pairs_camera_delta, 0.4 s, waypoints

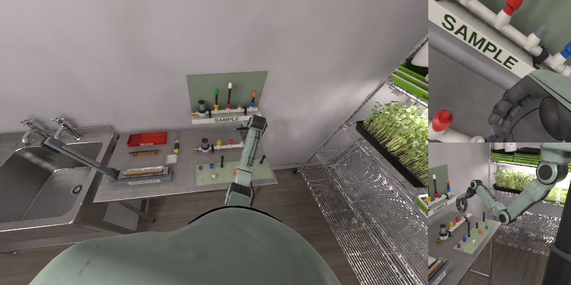R 192 -40 930, 0 64 77, 7 -77 63, 12, tips 19 41 148, 31 73 150, 8 70 149, -13 52 68. Base. Head 25 51. Camera 818, 0 -63 -78

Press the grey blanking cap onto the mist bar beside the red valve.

position x=+2 y=+11 z=+17 rotation rx=+0.4 ry=-1.7 rz=-2.0 grip=-12 thumb thumb_x=+1 thumb_y=+12 thumb_z=-3 index index_x=-1 index_y=-7 index_z=-2 middle middle_x=+1 middle_y=-5 middle_z=-2 ring ring_x=+0 ring_y=+0 ring_z=+0 | base forward=+0 left=+0 turn_left=+0.0 | head pan=-0.1 tilt=+0.0
